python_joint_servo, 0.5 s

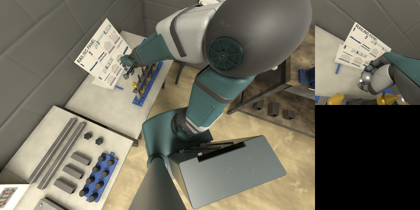R joints -25 -1 139 1 -1, 439 190 272, 7 2 -100, 90 44 7, 13, tips 15 31 124, 24 59 125, 6 59 125. Torso joints 648. Base. Camera -7 157 814, 35 -10 -93, -28 -96 0
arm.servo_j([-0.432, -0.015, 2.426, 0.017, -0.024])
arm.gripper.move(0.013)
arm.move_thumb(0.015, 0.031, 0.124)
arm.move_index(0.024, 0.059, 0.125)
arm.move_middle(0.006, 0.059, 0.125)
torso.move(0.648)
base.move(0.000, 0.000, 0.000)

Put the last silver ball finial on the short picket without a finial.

arm.servo_j([-0.353, -0.113, 2.463, 0.076, -0.060])
arm.gripper.move(0.000)
arm.move_thumb(0.016, 0.041, 0.122)
arm.move_index(0.023, 0.054, 0.123)
arm.move_middle(0.006, 0.053, 0.123)
